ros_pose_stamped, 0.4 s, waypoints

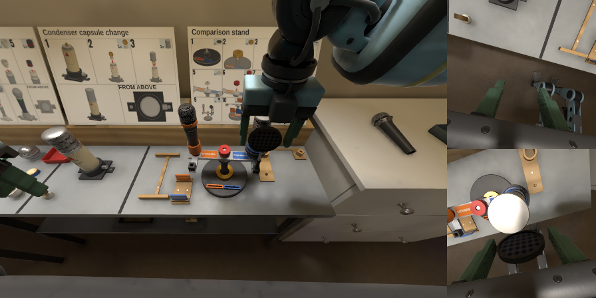R 440 -82 241, -1 0 -100, -4 -100 0, 81. L 334 374 211, 0 1 -100, 5 -100 0, 52. Base. Head 1 49. Camera 218 1 462, 66 1 -75, 2 -100 0
right_pose: {position: {x: 0.4398, y: -0.0818, z: 0.2414}, orientation: {x: -1.000, y: 0.020, z: 0.005, w: 0.002}}
right_gripper: {position: 0.0807}
left_pose: {position: {x: 0.3344, y: 0.3738, z: 0.2107}, orientation: {x: -1.000, y: -0.026, z: -0.002, w: 0.003}}
left_gripper: {position: 0.0521}
base: {forward: 0.0000, left: 0.0000, turn_left: 0.000}
head: {pan: 0.018, tilt: 0.851}

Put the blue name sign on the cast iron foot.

right_pose: {position: {x: 0.4398, y: -0.0818, z: 0.2519}, orientation: {x: -1.000, y: 0.019, z: 0.005, w: 0.002}}
left_pose: {position: {x: 0.3346, y: 0.3738, z: 0.2106}, orientation: {x: -1.000, y: -0.026, z: -0.002, w: 0.003}}
base: {forward: 0.0000, left: 0.0002, turn_left: 0.000}
head: {pan: 0.021, tilt: 0.850}
